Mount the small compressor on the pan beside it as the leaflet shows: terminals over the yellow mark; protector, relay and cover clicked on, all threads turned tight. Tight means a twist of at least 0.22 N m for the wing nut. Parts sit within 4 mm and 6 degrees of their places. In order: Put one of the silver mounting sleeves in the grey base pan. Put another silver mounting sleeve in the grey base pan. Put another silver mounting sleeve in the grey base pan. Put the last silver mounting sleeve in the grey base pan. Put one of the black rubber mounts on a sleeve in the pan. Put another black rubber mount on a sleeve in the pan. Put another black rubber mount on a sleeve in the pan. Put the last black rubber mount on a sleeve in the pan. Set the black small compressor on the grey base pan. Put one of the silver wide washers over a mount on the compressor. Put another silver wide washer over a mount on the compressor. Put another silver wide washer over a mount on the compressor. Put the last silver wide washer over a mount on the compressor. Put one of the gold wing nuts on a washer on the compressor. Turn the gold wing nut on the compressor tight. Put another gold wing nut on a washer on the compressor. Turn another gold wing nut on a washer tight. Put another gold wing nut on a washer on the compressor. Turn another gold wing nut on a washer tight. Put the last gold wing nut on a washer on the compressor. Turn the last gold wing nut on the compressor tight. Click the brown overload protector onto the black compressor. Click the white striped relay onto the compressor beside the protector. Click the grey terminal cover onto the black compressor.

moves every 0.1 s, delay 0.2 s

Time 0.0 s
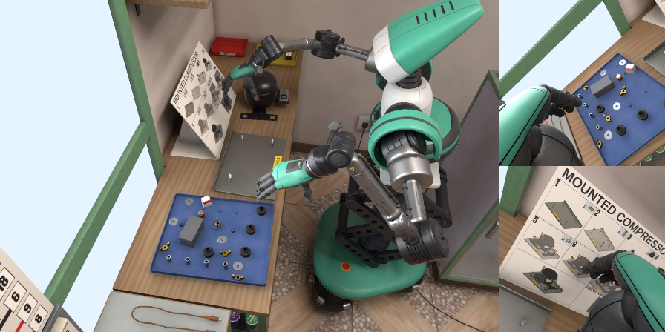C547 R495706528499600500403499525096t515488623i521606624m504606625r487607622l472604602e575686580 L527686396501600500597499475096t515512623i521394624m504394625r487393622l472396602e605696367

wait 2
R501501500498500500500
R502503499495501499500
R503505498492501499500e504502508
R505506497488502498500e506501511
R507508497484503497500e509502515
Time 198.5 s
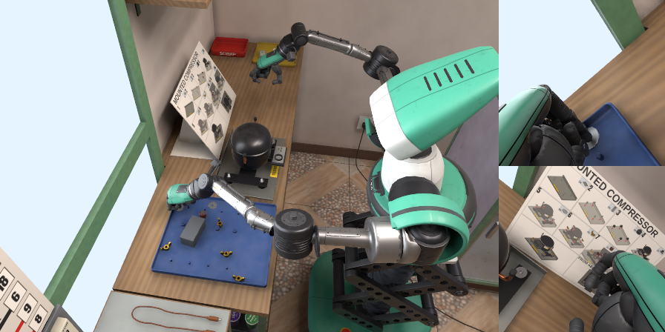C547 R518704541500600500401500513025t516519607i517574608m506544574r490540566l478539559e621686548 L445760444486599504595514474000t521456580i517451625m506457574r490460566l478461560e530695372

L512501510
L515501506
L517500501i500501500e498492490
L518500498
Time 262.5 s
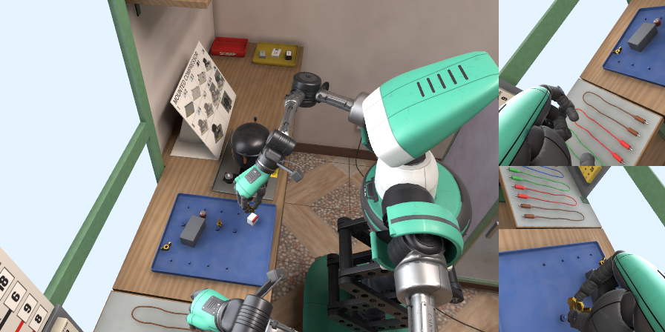C547 R504722412500600499416499446004t515533624i516559626m506544565r490541558l479540552e550686509 L486705326500600500579500439027t516482606i517424607m506457574r490460566l479461559e580685288

R511477554501511499500
R511486556500511499500
R511493558500511499500e541501532
R512498559501511499500e546503532
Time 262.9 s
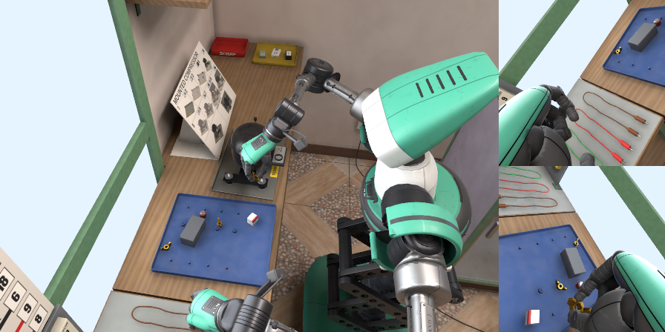C547 R508708433500600499408500461004t515533624i516558626m507545563r490542556l478542551e560681521 L486705326500600500579501439027t516482606i517424607m506457574r490460566l479461559e579686288

R512500559501511500500e549502528
R512501558501510499500
R511500558500510499500
R511499558500510499500
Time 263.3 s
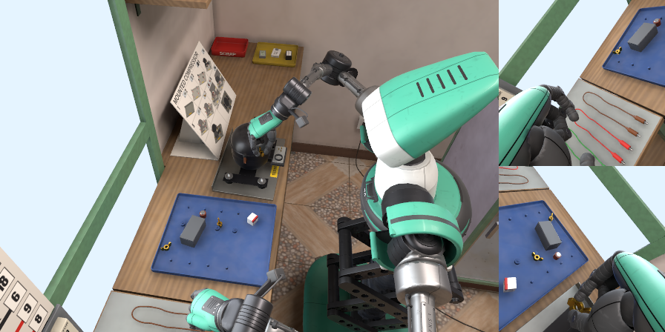C547 R513706457500600499403499476004t515533624i516558626m507545563r490542556l478542551e579682534 L486705326500600500579500439027t516482606i517424607m506457574r490460566l479461559e579686288

R512499558501511500500t502509498i501491498r500501500
R512502558501511500500t502508498i501492498m500500501r500501501l500500501
R512506557501511500500t502509498i501491497
R511514555500511499500t501508498i501491497r500500501
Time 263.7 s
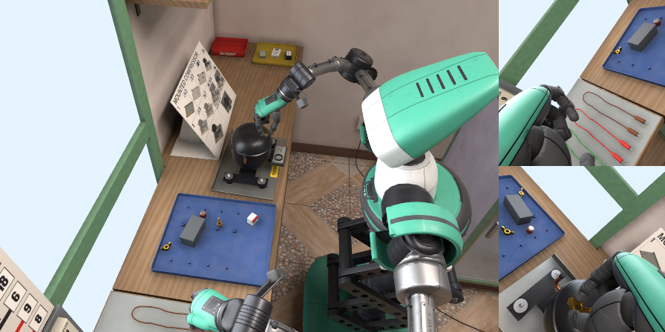C547 R517706480500600499401500490004t515533624i516559626m507545563r490542556l478542551e599684541 L486705326500600500579500439027t516482606i517424607m506457574r490460566l479461559e579686288

R510523551500512499500t501506499i501494498m500499502r500499501l501499501
R509535544500512500500m500499503r500499502l501499502
R508543537501512500500m500499503r500499502
R507549531501511500500t501508498i501493498
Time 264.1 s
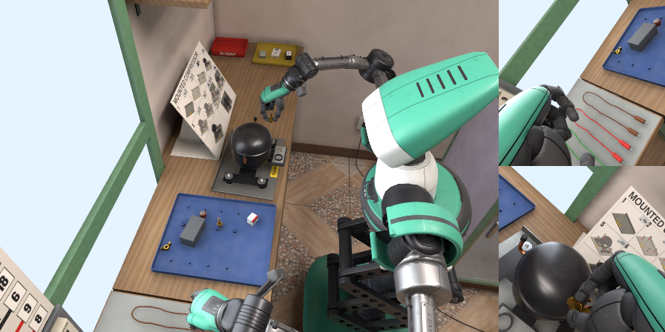C547 R521711502500600498400500506005t516532625i516558626m507545564r490543557l478542552e617686542 L486705326500600500579500439027t516482606i517424607m506457574r490460566l479461559e579686288

R506551527501511500500i501492498e519502497
R505549522500510500500t500509497i501491497
R504544517500508500500t500510497i501490497m500501499r500501499l500500499
R503533511i502489496m500501498r500501498l500501498
